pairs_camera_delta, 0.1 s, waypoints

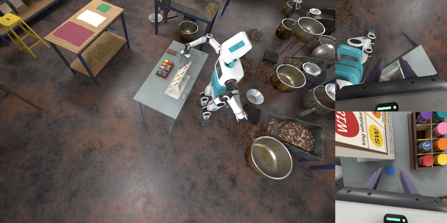R 196 -645 1980, -20 56 80, -78 -59 22, 64. L 445 -90 1464, -22 16 96, -85 46 -27, 57. Base. Camera 1615, 7 -42 -91

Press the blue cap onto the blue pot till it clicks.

R: position x=-2 y=+23 z=+52 rotation rx=-0.1 ry=-0.1 rz=+0.0 | L: position x=+0 y=+0 z=+0 rotation rx=+0.0 ry=-0.1 rz=+0.0 | base forward=-1 left=+0 turn_left=+0.0
